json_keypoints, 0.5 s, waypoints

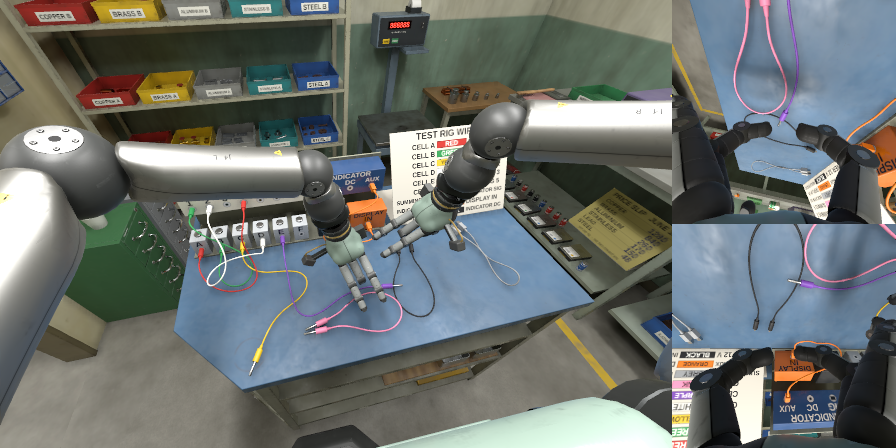R 507 -287 1031, 23 7 -97, -16 99 3, 20, tips 0 -20 129, 23 101 131, 0 18 131, -23 102 129. L 481 -133 965, -9 -30 -95, 98 14 -13, 25, tips 0 22 129, 23 -101 131, 0 -20 131, -23 -102 129. Base. Camera 135 -17 1514, 68 -13 -73, -19 -98 0
{"right": {"points": [480.2, -295.0, 1147.6, 510.6, -306.5, 1030.3, 504.0, -266.6, 1031.7], "thumb": [0.0, -20.3, 128.8], "index": [23.0, 100.7, 130.8], "middle": [0.0, 17.9, 131.1], "ring": [-23.0, 102.3, 129.3]}, "left": {"points": [491.8, -98.1, 1079.5, 503.3, -130.3, 962.3, 459.4, -136.6, 968.3], "thumb": [0.0, 22.0, 129.1], "index": [23.0, -100.6, 131.0], "middle": [0.0, -20.4, 130.7], "ring": [-23.0, -102.2, 129.1]}, "base": [0.0, 0.0, 0.000]}

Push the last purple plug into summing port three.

{"right": {"points": [466.1, -343.4, 1155.9, 494.1, -358.5, 1038.5, 486.4, -318.3, 1038.6], "thumb": [0.0, -20.9, 129.4], "index": [23.0, 103.9, 127.7], "middle": [0.0, 17.5, 131.0], "ring": [-23.0, 102.9, 128.6]}, "left": {"points": [494.7, -175.2, 1029.2, 501.6, -217.6, 914.9, 457.1, -214.6, 920.0], "thumb": [0.0, 22.2, 129.1], "index": [23.0, -103.3, 128.4], "middle": [0.0, -20.6, 130.7], "ring": [-23.0, -102.3, 128.8]}}
